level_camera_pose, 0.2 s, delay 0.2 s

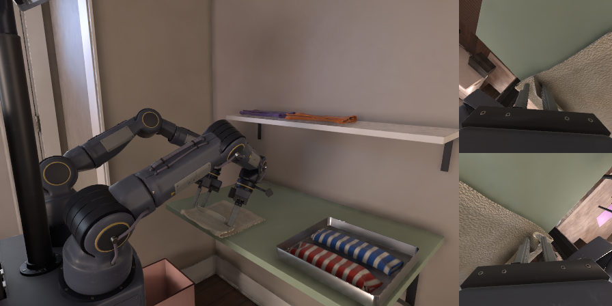R 3 456 933, -38 86 -33, 0 -36 -93, 24. L -127 456 1093, -38 86 -33, 93 36 -13, 24. Base. Camera 489, 0 22 98, 100 1 0
R501614483462586467500464407024 L468614523462586467593536487024 B500500500

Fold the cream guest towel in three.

R504614486465588469499467406024 L470615526465588469594533488024
